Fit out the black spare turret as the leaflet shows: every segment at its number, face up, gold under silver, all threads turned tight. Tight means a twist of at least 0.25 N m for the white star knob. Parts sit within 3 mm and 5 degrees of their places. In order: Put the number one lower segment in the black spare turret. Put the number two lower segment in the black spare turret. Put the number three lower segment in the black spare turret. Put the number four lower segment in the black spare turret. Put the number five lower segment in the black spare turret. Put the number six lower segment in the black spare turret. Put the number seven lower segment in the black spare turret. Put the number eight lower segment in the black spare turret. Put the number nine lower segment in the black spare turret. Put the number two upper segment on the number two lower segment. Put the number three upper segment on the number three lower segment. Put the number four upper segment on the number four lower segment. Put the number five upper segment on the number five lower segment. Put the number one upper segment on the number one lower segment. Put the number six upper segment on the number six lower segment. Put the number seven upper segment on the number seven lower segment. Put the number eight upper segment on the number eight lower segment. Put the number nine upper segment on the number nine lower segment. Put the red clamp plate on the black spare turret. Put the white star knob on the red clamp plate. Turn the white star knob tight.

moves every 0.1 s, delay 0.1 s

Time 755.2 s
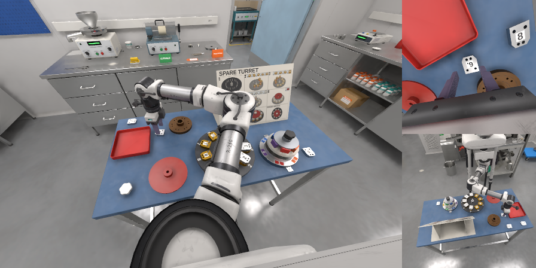C549 R445628372500600500503500600050e527565333 E491549

hold
hold
hold
R500505500500500499500
R500511499
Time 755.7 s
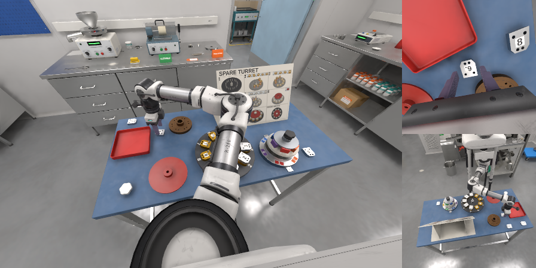C549 R445629372500600500502500600050e527566333 E491549

R500515499
R500515500
R500511500
R499506500500500500478
hold
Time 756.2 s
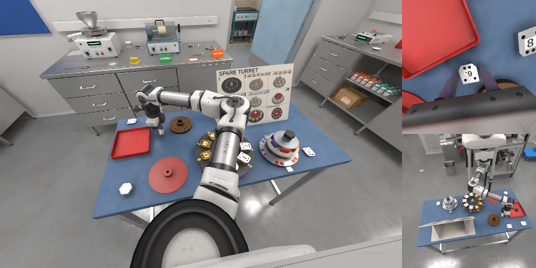C549 R444635372500600500502500600050e527568334 E491549

R500501500
hold
hold
hold
hold
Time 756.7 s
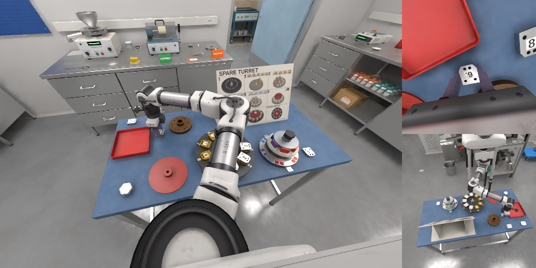C549 R444636372500600500502500600038e526569334 E491549

hold
R500495500
R501490500
R507480499500502501500
R515472497499506501500
R530464494500512500500
R543461491500517500500e537481480
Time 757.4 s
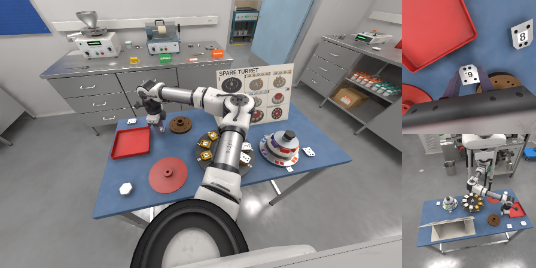C549 R449627371499600500508500600038e533563330 E491549

R556466488500522500500
R564475486499526500500
R568485486499528499500
R569493486499528499500
R569498486499527500500
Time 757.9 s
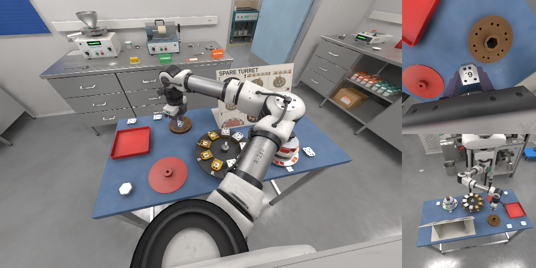C549 R480613365500600500549500587038e559555312 E491549

R567500486499527500500
R559501487500524500500
R549502489500520499500
R535506493500514499500
R522509495499509500500
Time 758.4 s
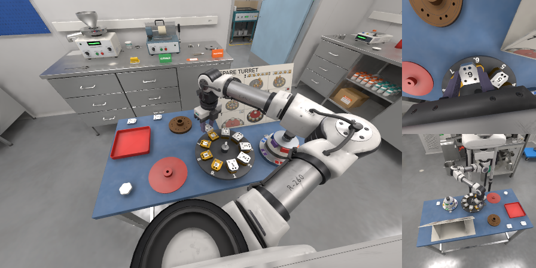C549 R511614359500600500581500558038e574555291 E491549

R510506498
hold
R500500500500500499500
hold
hold
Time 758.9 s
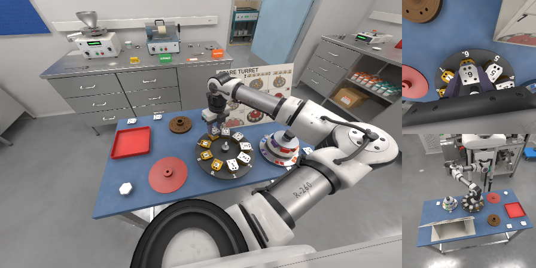C549 R515616358500600499584500554038e576555290 E491549

hold
R499501500
R499504499501501500500
R499505499
R499505499
R499505500
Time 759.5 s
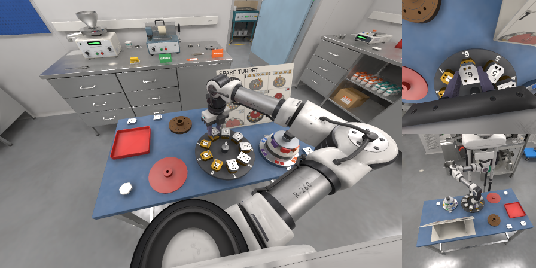C549 R515618358500600500585500553038e576556290 E491549

R500505500
R500505500
R500506500
R500506500
R500505500
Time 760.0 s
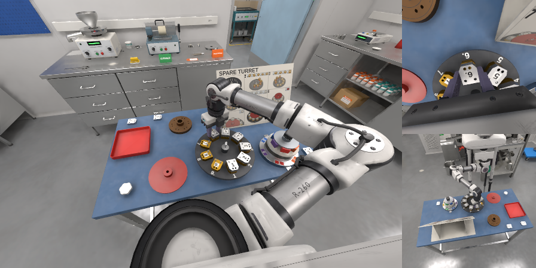C549 R515621358500600500585500553038e576557290 E491549

R500504500
R500503500
R500500500
hold
hold
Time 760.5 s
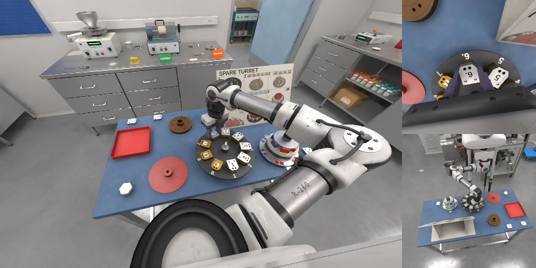C549 R515622358500600500585500553038e576558290 E491549

hold
hold
hold
R500500500500500500512
hold
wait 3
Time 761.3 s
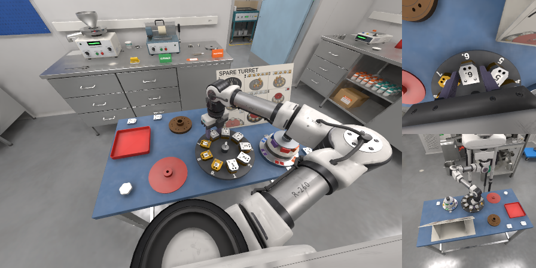C549 R515622358500600500585500553050e576558290 E491549

R500496500
R500489500
R497481501500502501500
R492476502499505500500
R482480506499509500500
R470489510500515500500
